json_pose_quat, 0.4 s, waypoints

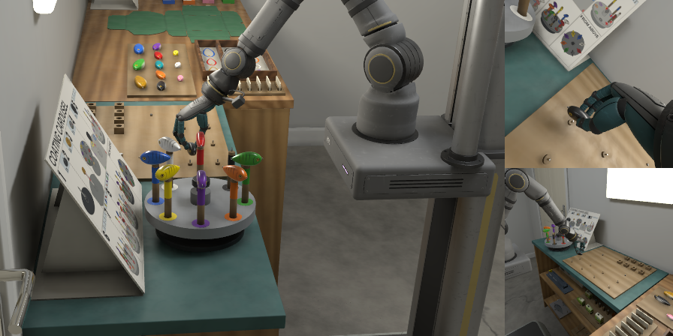R 492 -85 66, 0 0 -100, 100 3 0, 12, tips 13 26 105, 21 50 105, 5 50 105. Base. Camera 619 1561 785, -15 -89 -43, -99 14 5
{"arm": {"position": [0.492, -0.085, 0.066], "rotation": [0.001, 0.696, 0.718, 0.001], "gripper": 0.012, "thumb": [0.013, 0.026, 0.105], "index": [0.021, 0.050, 0.105], "middle": [0.005, 0.050, 0.105]}, "base": [0.000, 0.000, 0.000]}

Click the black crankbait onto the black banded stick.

{"arm": {"position": [0.478, -0.038, 0.123], "rotation": [0.004, 0.513, 0.858, -0.001], "gripper": 0.000, "thumb": [0.014, 0.031, 0.103], "index": [0.020, 0.047, 0.104], "middle": [0.005, 0.048, 0.104]}}
